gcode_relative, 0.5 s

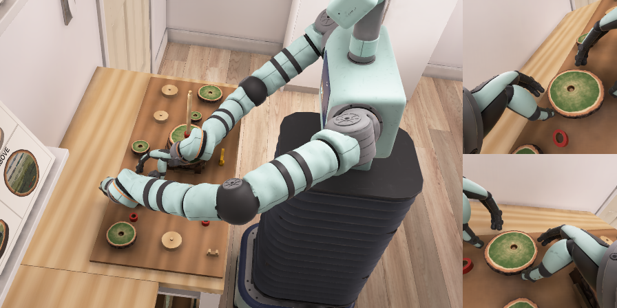R 546 151 46, 32 38 -87, 77 -64 0, 66, tips 13 0 104, 20 78 105, 5 79 105. L 608 235 48, -12 -21 -97, -87 49 0, 38, tips 13 -14 105, 18 -64 106, 4 -65 105. Base. Camera 347 1019 1083, -2 -69 -72, -99 -8 10

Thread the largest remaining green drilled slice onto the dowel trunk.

T1 G91 G1 X5.6 Y6.7 Z-11.0
T2 G91 G1 X-4.8 Y-5.5 Z-10.9 A0.0 B0.0 C0.0 S38.2
